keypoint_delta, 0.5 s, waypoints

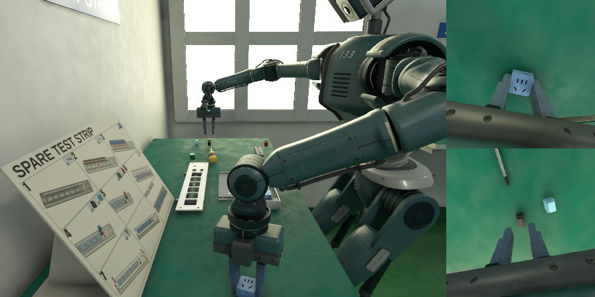R -68 337 1354, 0 100 0, -100 0 -3, 26. L 41 387 422, 0 100 1, 94 0 -34, 33. Base. Camera 402, 0 30 96, 100 0 0

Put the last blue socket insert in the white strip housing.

L503461514470500512531500489 B500500500
